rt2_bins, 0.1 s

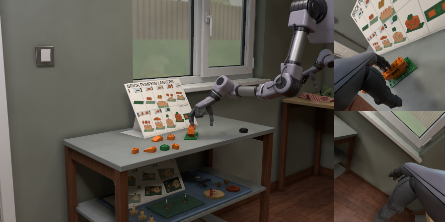R 364 -428 198, 0 0 -100, 100 0 0, 96, tips 15 -12 123, 26 105 124, 5 106 125, -16 106 122, -40 102 103. L 415 470 76, -10 12 -99, -76 -65 0, 79, tips 15 1 124, 25 -93 125, 5 -94 125, -11 -40 66, -27 -38 59. Base. Camera -871 1781 477, 75 -63 -18, -64 -77 0

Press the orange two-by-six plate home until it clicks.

0 128 128 128 128 128 128 0 128 128 128 128 128 128 128 128 128 128 128 128 128 128 128 128 128 126 128 128 128 44 128 128 128 128 128 128 128 128 128 128 128 128 128 128 128 128 128 128
